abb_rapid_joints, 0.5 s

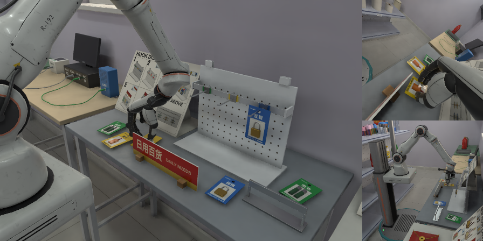R joints 3 39 105 -115 -62 64, 559 100 33, 0 -1 -100, -6 100 -1, 33, tips 22 40 176, 34 93 177, 9 94 178, -14 57 89, -30 56 81. Torso joints 561. Base. Camera -104 -550 542, 73 53 -43, 59 -81 1
MoveAbsJ [3.3,38.7,104.9,-115.0,-61.6,63.9], vmax, fine, tool0;
g_MoveTo 32.8;
Set_thumb [21.7,39.6,175.8];
Set_index [33.7,93.1,177.5];
Set_middle [9.0,94.3,177.6];
Set_ring [-13.8,57.5,89.5];
Set_little [-30.3,56.0,81.0];
Set_torso [560.7];
Set_base [0.0,0.0,0.0];

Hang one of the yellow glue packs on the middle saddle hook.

MoveAbsJ [3.4,38.7,104.8,-115.0,-61.8,64.1], vmax, fine, tool0;
g_MoveTo 12.3;
Set_thumb [22.0,46.9,174.8];
Set_index [32.7,88.1,177.0];
Set_middle [9.0,90.1,177.2];
Set_ring [-13.9,58.9,85.6];
Set_little [-30.3,56.7,77.8];
